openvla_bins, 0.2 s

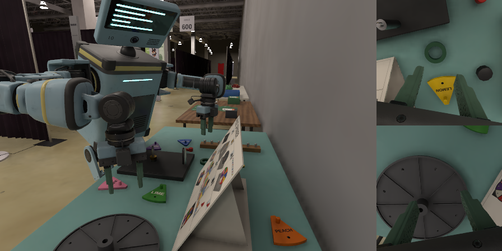R -164 157 533, 1 96 27, 93 -11 35, 62. L 86 26 942, -1 97 26, 63 -20 75, 46. Base. Camera 433, 0 -96 -27

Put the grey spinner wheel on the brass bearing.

115 164 107 129 139 131 144 157 125 131 128 128 128 107 128 128 128
